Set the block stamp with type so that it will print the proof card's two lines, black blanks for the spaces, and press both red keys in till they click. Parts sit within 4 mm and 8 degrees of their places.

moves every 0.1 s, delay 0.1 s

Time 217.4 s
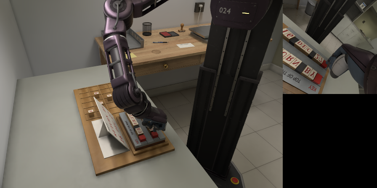C533 R517623385500600500593499537000t518537568i514542605m505537562r491533555l482532550e486536424

R529454525
R528456524
R522466518
R516477512
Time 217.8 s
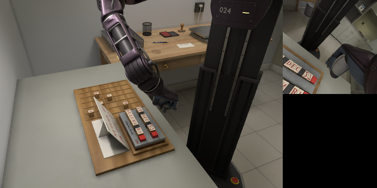C533 R527606394500600500593500537000t518537568i514540605m505537562r491533555l482532550e480524430

R509489506
hold
R501499501
hold
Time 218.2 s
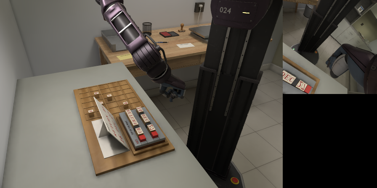C533 R530602396500600500593500537000t518537568i514540605m505537562r491533555l482532550e480522431

hold
Rt500500502i500502501m500500501
Rt499498515i499514503m500501508r500499504l500500501
Rt497484532i500531503m499511528r500502522l501498512
Rt496464533i502540500m498536539r498524542l499509533
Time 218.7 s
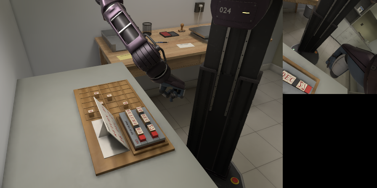C533 R530602396501600500593499537000t517537577i514547607m505537568r491532559l482532551e480522431

Rt496457519i503536496m499548531r498546540l495535539
Rt499471505i503522496m500541513r497552522l494553523
Rt499485499i502512497m500517502r500534504l496544502
Rt500494499m500508499r501513499l499522494
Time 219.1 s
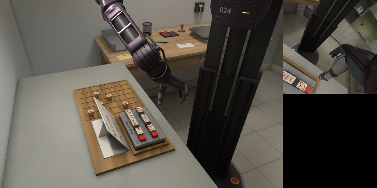C533 R530602396501600500593499537077t513495604i517585606m504585606r489581604l476573592e480522431

Rt500496499r501506499l500509496
Rm500503500
hold
hold
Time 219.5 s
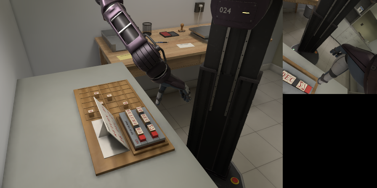C533 R530602396501600500593499537081t513490603i517589604m503590605r490590602l476588586e480522431

hold
hold
hold
hold
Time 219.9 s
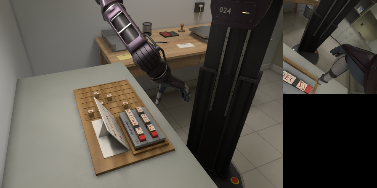C533 R530602396501600500593499537081t513490603i518589604m503590605r490590602l476588586e480522431

hold
hold
hold
hold
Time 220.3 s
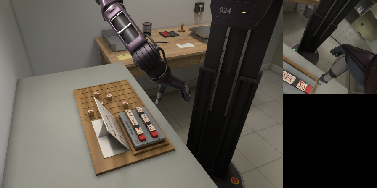C533 R530602396501600500593499537081t513490603i518589604m503590605r490590602l476588586e480522431

done
